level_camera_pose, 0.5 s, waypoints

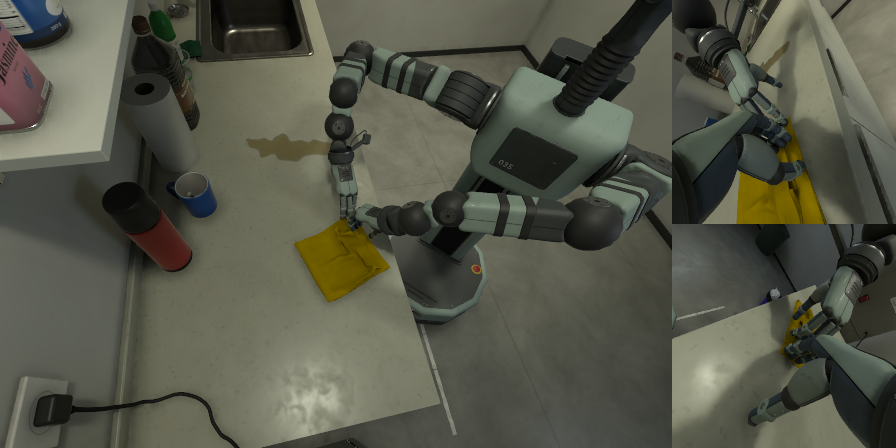R 76 741 494, -7 100 -2, 30 0 -96, 81, tips 12 -10 103, 18 89 104, 3 90 105, -11 91 103. L 127 733 400, -8 100 -6, 69 1 -72, 30, tips 12 -18 104, 17 -61 105, 3 -61 105, -10 -61 102. Camera 755, 6 87 49, 100 -7 0
R519685373493600498530500404081t500500500i500500500m500500500r500500500 L532683350492600494569501428030t500500500i500500500m500500500r500500500

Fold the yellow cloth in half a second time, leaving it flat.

R519686373 L532683350492600494569501428031t500501500r500499500
